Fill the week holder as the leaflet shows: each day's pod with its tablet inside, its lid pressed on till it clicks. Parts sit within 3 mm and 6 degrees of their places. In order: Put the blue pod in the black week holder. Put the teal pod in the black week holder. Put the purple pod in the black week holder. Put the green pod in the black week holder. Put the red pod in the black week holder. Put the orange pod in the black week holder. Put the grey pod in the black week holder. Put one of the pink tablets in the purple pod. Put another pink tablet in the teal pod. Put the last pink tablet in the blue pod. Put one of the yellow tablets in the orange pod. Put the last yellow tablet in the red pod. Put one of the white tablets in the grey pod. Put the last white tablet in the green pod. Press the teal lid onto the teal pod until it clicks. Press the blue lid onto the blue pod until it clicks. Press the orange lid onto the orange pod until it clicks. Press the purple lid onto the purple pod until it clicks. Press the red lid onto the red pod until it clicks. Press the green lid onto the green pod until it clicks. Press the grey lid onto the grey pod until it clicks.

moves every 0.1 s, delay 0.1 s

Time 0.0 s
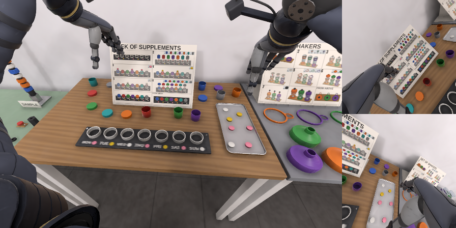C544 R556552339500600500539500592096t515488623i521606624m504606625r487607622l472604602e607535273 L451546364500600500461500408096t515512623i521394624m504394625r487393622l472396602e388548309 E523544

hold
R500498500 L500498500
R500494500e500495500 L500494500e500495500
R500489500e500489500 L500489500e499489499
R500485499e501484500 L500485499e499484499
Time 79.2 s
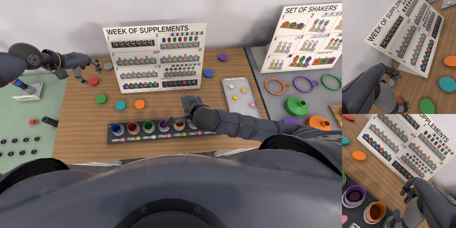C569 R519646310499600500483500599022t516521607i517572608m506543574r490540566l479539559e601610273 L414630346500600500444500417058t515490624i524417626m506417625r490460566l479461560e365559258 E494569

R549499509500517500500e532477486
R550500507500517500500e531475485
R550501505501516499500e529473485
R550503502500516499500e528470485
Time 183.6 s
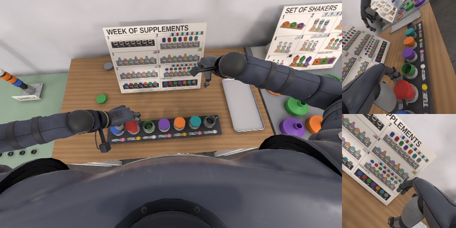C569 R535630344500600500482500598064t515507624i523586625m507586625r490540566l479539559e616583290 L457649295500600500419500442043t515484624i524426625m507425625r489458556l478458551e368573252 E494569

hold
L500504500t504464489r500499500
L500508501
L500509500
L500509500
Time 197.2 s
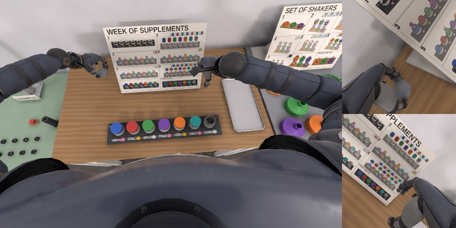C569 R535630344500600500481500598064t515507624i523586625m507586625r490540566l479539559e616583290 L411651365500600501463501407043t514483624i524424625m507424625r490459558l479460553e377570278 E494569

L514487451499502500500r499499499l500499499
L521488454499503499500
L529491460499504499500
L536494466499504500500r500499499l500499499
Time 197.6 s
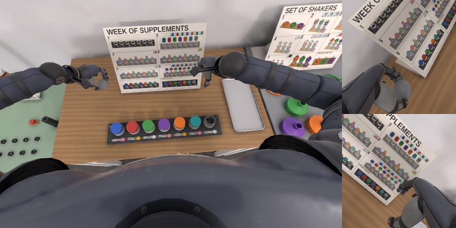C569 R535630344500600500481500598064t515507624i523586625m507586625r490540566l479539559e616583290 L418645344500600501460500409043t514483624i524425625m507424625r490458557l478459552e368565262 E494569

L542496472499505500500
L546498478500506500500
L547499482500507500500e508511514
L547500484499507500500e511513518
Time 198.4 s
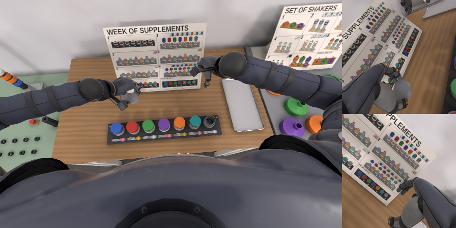C569 R535630344500600500482500598064t515507624i523586625m507586625r490540566l479539559e616583290 L459644326500600500444500417043t514483624i524425625m507424625r490458556l478458551e374575269 E494569

L549502488500507499500
L549502488500507500500
L549502488500506500500e532519525
L549502488500506500500t505464489r500499500
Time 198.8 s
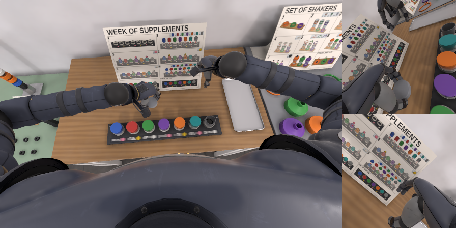C569 R535630344500600500482500598064t515507624i523586625m507586625r490540566l479539559e616583290 L481645321500600500435500424043t514483624i524425625m507424625r490458556l478458551e386585279 E494569

L549502488500507500500
L549502488500507500500
L548502488500506500500
L549501487500506500500e542512517
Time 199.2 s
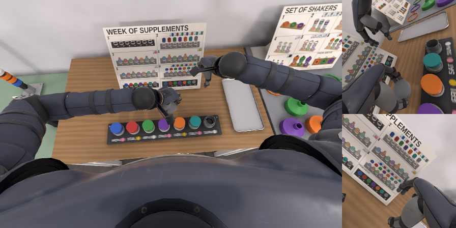C569 R535630344500600500482500598064t515507624i523586625m507586625r490540566l479539559e616583290 L503646316500600500428500431043t515483624i524424625m507425625r490457556l478458551e402593289 E494569

L549501487501506500500e543509516
L548502488501506500500
L548502487500506499500
L548501486500506499500
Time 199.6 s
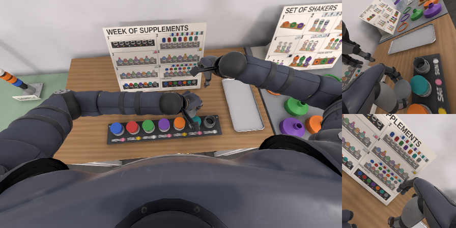C569 R535630344500600500482500598064t515507624i523586625m507586625r490540566l479539559e616583290 L524647310500600500422500438043t515483624i524424625m507425625r490457556l478458551e422598296 E494569

L544502487500506500500
L538502489500505500500e536501503
L527504492500503499500
L516505495500502499500
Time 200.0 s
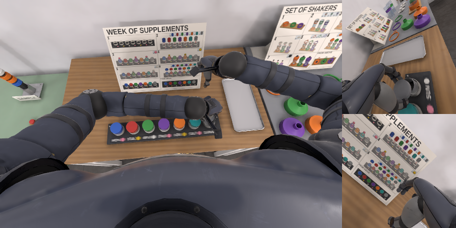C569 R535630344500600500482500598064t515507624i523586625m507586625r490540566l479539559e615583290 L543648305500600500417500444043t515483624i524424625m507425625r490457556l478458551e440601297 E494569

L507504497
hold
hold
hold
L499503500
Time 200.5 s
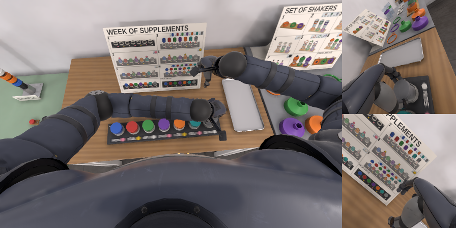C569 R535630344500600500481500598064t515507624i523586625m507586625r490540566l479539559e616583290 L546650304500600500416500445043t515483624i524424625m507425625r490457556l478458551e444601297 E494569

L499507501
L499509501
L499509500
L500509499
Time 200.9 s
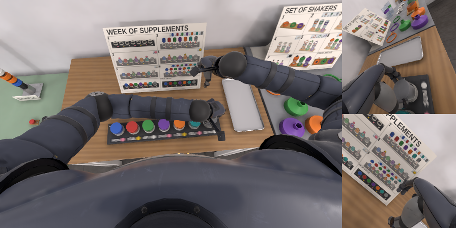C569 R535630344500600500482500598064t515507624i523586625m507586625r490540566l479539559e616583290 L546652304500600500416500445043t515483624i524424625m507425625r490457556l478458551e444602296 E494569

L500509500
L499508500
L499510500
hold
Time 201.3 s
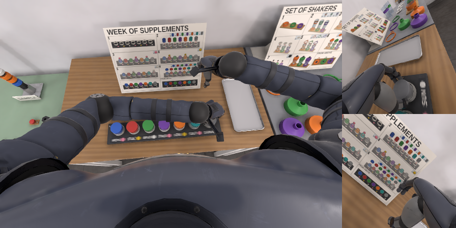C569 R535630344500600500482500598064t515507624i523586625m507586625r490540566l479539559e616583290 L546655304501600500416501445043t515483624i524425625m507425625r490457556l478458551e444603295 E494569

hold
L499506500t502472493i499514497m499512497
L499505500t501490498i500505499m500504499
L499503500t500501500i500499500m500499500
L499502500t500502500i500498500m500498500
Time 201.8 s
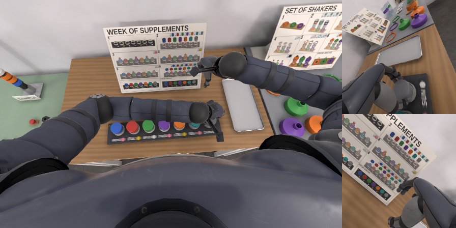C569 R535630344500600500482500598064t515507624i523586625m507586625r490540566l479539559e616583290 L546655304501600500416501445044t515484624i524425625m506425625r490457556l478458551e444603295 E494569

L499501500t500503500i500497500m500497500
L499497500t500503500i500496500m500496500
L499487500t500509500i499490500m500490500r500502503l501502502
L499477500t500507500i499493500m500493500r500501503l501503504e500490509
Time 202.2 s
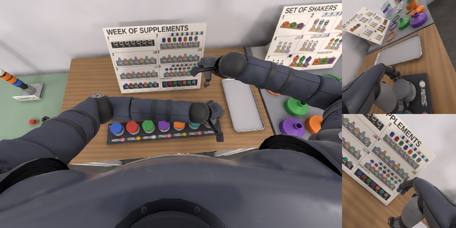C569 R535630344500600500481500598064t515507624i523586625m507586625r490540566l479539559e616583290 L546654304500600500416500445051t515487624i525421625m506421625r490457556l478458551e444603295 E494569

L498469498t500504500r500502506l500501504e499487512
L495462495r500501505l500501503
L488458490r500500504
L482458485t500499500r500500502l500500502
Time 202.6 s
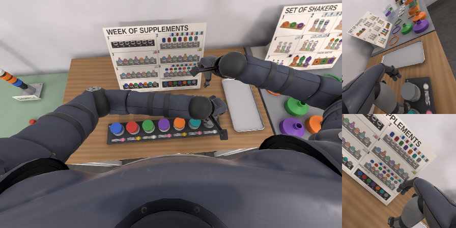C569 R535630344500600500482500598064t515507624i523586625m507586625r490540566l479539559e616583290 L544641303500600500416500445065t515494624i524414625m506414625r490459562l478460555e443599299 E494569

L479465482r500500502l500500502
L478474482500500501500
L481486485r500500502l501500502
L486497488
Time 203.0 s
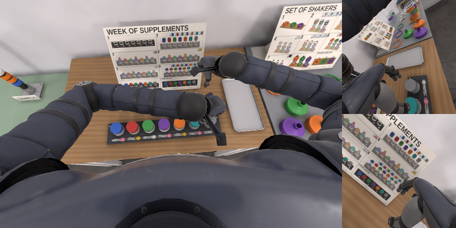C569 R535630344500600500481500598064t515507624i523586625m507586625r490540566l479539559e616583290 L536626296501600500416501445064t515493624i524414625m506414625r490459565l478461558e438595302 E494569

L492501493
hold
hold
hold
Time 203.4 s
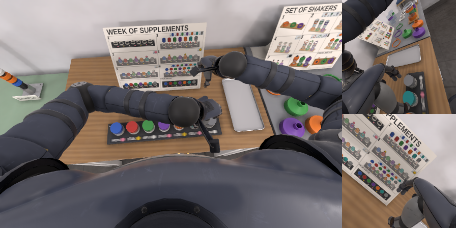C569 R535630344500600500482500598064t515507624i523586625m507586625r490540566l479539559e616583290 L532625293500600500416500445064t515493624i524414625m506414625r490459566l479461559e435596301 E494569

hold
hold
hold
hold
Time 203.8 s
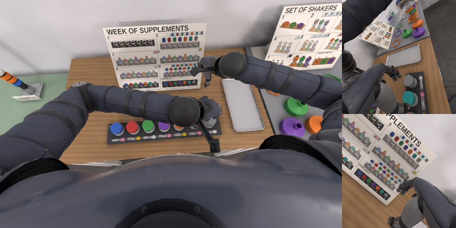C569 R535630344500600500482500598064t515507624i523586625m507586625r490540566l479539559e616583290 L532625293500600500416500445064t515493624i524414625m506414625r490459566l479461559e435596301 E494569

hold
hold
hold
hold
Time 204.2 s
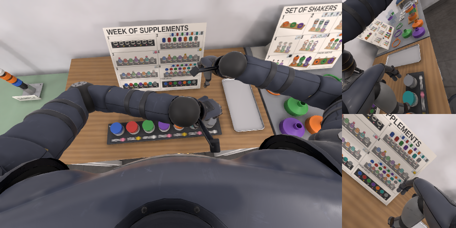C569 R535630344500600500482500598064t515507624i523586625m507586625r490540566l479539559e616583290 L532625293500600500416500445064t515493624i524414625m506414625r490459566l479461559e435596301 E494569

done
